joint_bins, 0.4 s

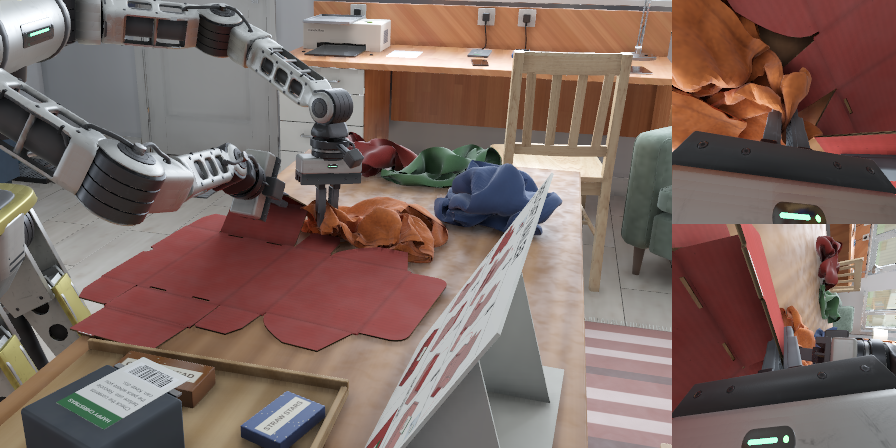R joints 61 17 -93 91 34 -24 -57, 454 146 82, 36 78 -51, 22 47 86, 2. L joints 84 25 -111 65 101 -66 -34, 535 157 38, -4 -8 -100, -95 -31 6, 8. Torso joints 417. Base. Camera 579 -1168 534, -2 93 -35, 100 2 1

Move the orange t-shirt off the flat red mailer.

128 128 128 128 128 128 128 1 126 125 131 116 130 125 119 18 128 128 128 128
